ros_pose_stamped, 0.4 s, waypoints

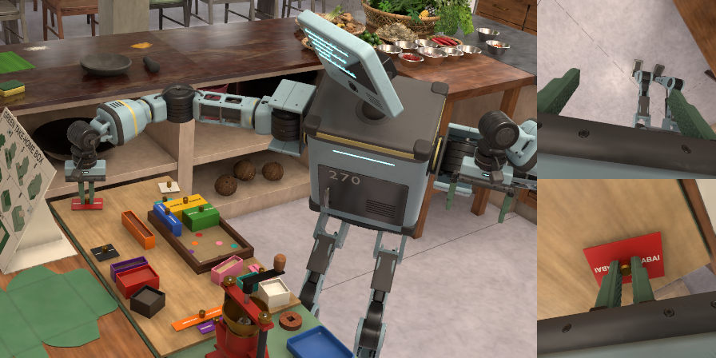R 365 -748 834, -2 -1 -100, 52 -86 -1, 13. L 355 306 1104, 1 0 -100, 0 -100 0, 110. Base. Camera 1802 228 1875, -84 -25 -48, -33 94 9
right_pose: {position: {x: 0.3648, y: -0.7480, z: 0.8343}, orientation: {x: 0.963, y: 0.269, z: -0.010, w: 0.000}}
right_gripper: {position: 0.0134}
left_pose: {position: {x: 0.3553, y: 0.3057, z: 1.1035}, orientation: {x: 1.000, y: 0.001, z: 0.004, w: 0.001}}
left_gripper: {position: 0.1100}
base: {forward: 0.0000, left: 0.0000, turn_left: 0.000}

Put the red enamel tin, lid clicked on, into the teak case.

right_pose: {position: {x: 0.4242, y: -0.6786, z: 0.8966}, orientation: {x: 0.950, y: 0.311, z: -0.009, w: 0.001}}
right_gripper: {position: 0.0004}
